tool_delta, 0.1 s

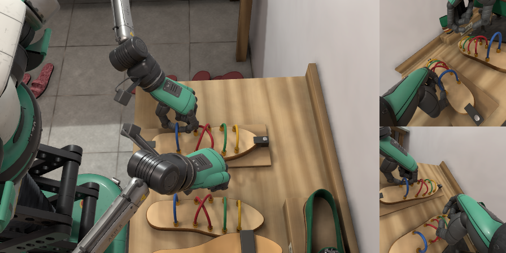R -2 820 389, 0 100 -1, 80 1 60, 7, tips 17 31 107, 18 63 108, 6 43 74, -10 41 66, -22 39 60. L -52 891 554, -1 98 -18, -97 4 23, 0, tips 18 -37 106, 19 -53 108, 7 -45 63, -11 -43 56, -22 -42 51. Base. Camera 1813, -3 84 54, 100 3 0

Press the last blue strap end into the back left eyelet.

R499500500500500500501t500500500i500500500m500500500r500500500l501500500 L498500511499500500501t500492497i501508496m500500501r500500500l500500500 B500500500
